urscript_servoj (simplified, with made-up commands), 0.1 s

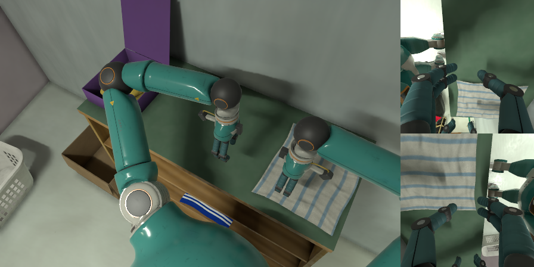R joints 140 52 -70 114 117 -94 -90, 379 -20 973, 0 3 -100, -100 -9 0, 37, tips 0 -28 146, 12 26 147, -12 27 147. L joints 144 83 -79 127 -57 92 82, 371 169 973, 0 -4 -100, 100 8 0, 37, tips 0 28 145, 12 -26 146, -12 -27 147. Torso joints 324. Base. Camera -26 -79 1758, 42 37 -83, 59 -80 -6
right: servoj([2.4369, 0.9125, -1.2146, 1.9833, 2.0490, -1.6476, -1.5628])
right: rq_move(180)
right: set_thumb([0.000, -0.028, 0.146])
right: set_index([0.012, 0.026, 0.147])
right: set_middle([-0.012, 0.027, 0.147])
left: servoj([2.5196, 1.4468, -1.3735, 2.2250, -0.9897, 1.6119, 1.4357])
left: rq_move(180)
left: set_thumb([0.000, 0.028, 0.145])
left: set_index([0.012, -0.026, 0.146])
left: set_middle([-0.012, -0.027, 0.147])
set_torso([0.324])
set_base([0.000, 0.000, 0.0000])

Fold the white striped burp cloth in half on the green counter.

right: servoj([2.4371, 0.9116, -1.2149, 1.9827, 2.0490, -1.6477, -1.5627])
right: set_thumb([0.000, -0.028, 0.145])
right: set_middle([-0.012, 0.026, 0.147])
left: servoj([2.5193, 1.4477, -1.3735, 2.2251, -0.9898, 1.6119, 1.4351])
set_base([0.000, -0.027, -0.0031])
